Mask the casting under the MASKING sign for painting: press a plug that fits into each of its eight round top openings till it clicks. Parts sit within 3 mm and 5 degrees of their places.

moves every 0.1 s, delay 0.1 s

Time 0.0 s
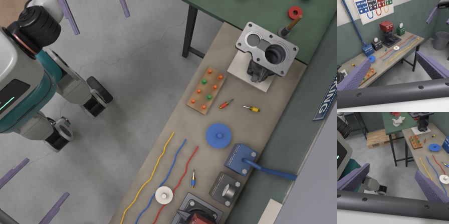C583 R420694228543559568569527433128e335704175 L458678328531545416407496463128e418716408

hold
L501500500
L503502499501499501500
L507504496504498501500e507493501
L511506493506498502500e514488501
L516508491508497503500e519484501
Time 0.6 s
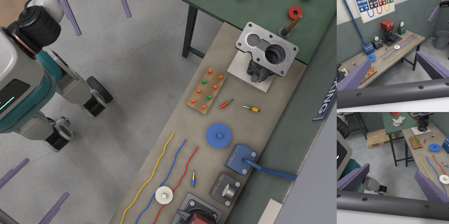C583 R420694228543559568569527433128e335703175 L460678327532547418408496462128e420715408

L520511489510496503500e522479500
L523513486511495503500e526477498
L525515483512494503500e531476495
L527516480512493502500e535476491
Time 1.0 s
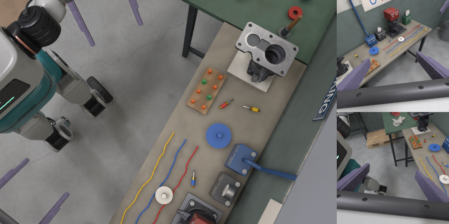C583 R420694228543559568569527433128e335704175 L468683323533560427410498457128e429706408

L528518477512493501500e536475487
L528519473512493500500e540475482
L528521469512494499500e543479476
L525522465510494498500
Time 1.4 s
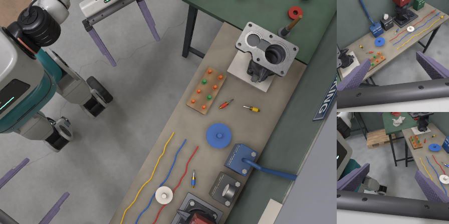C583 R420694228543559568569527433128e335703175 L480691312538573444415504448128e446695402

L521523461507495497500
L517524458505496496500
L512525455503496497500
L506526453501497497500e536506456
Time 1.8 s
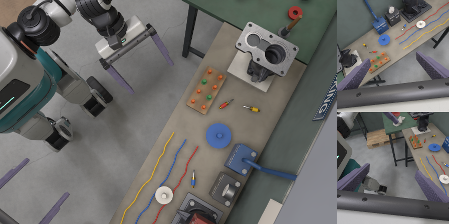C583 R420694228543559568569527433128e335703175 L490701296544578456419514443128e465690388

L501526453499498498500e530512456
Re500500500 L495526454496498499500e524518457
L491524456495499500500e519522460
L487522459494499501500e514522462
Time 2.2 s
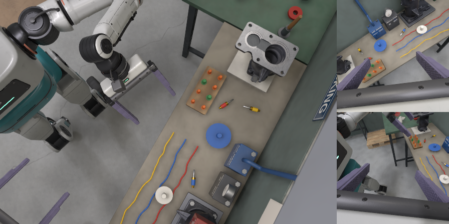C583 R420694228542559568569527433128e335704175 L491713275548577458422515439128e479695368

L484520463493499501500e509522465
L483518467493500502500e505522470
L484515473494500502500e503521476
L485511478494499502500e501518479
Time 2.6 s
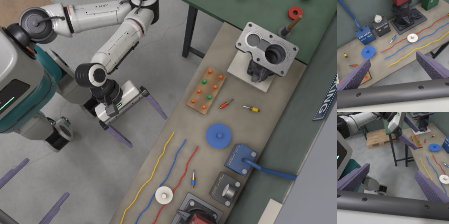C583 R420694228543559568569527433128e335703175 L484722259547574451423508437128e483705352

L487508483495499502500e500514484
L491506488496500502500e499510490
L495504493e499506495
L498501498499500501500e499503497
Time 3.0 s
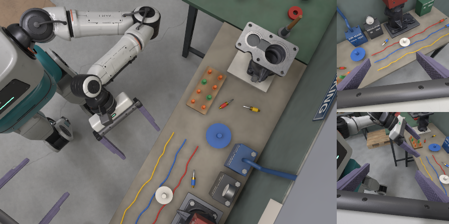C583 R420694228543559568569527433128e335703175 L479726251545571446423501436128e483711344

Le499501499
hold
hold
hold
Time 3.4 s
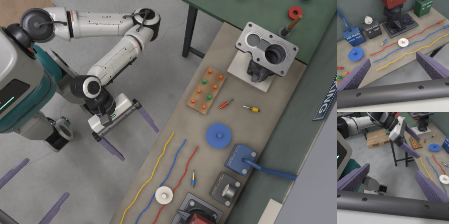C583 R420694228543559568569527433128e335703175 L478726250545571446423500436128e483712344

B504500506
B512500518
B522501532
B531501544
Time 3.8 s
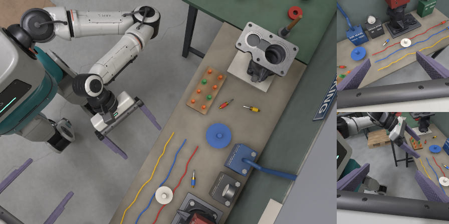C583 R424694228540559570572527436128e339703173 L482726252547571447426500433128e484712345

R502501500 L502501500 B539502554
B544502563
L501501501 B548503569
R501500501 B550503573
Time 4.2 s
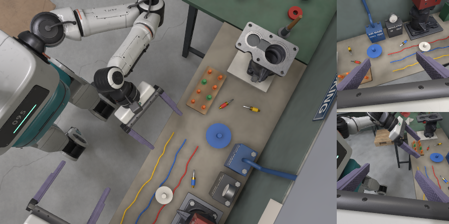C583 R449694229527559576582527449128e372703161 L502726263555571456438500421128e487712355

B551504574
B550504572
B547503568
B542502561
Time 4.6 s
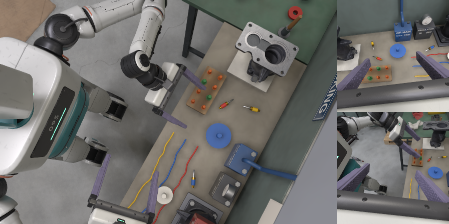C583 R481694238510559580591527469128e420703154 L524726283563571470457500410128e489712368

B536502552
B528501541
B520501529
R498499499 L499499499 B510500515
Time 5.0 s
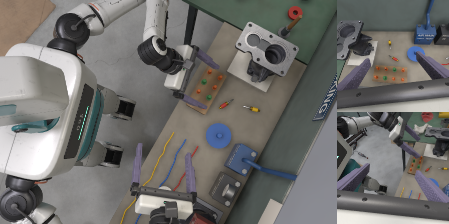C583 R500695247498559580595527482128e455703156 L537726298567571479471500404128e488712378

L499499498
hold
hold
hold
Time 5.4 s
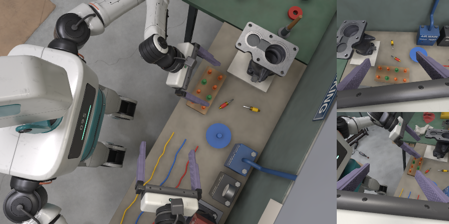C583 R501694248497559580595527484128e460703156 L537726299568571480472500404128e489712379

hold
L500500500
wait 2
R500499498499502500460 L502504495500501500460
R501498496498505500460 L504510488500502501460
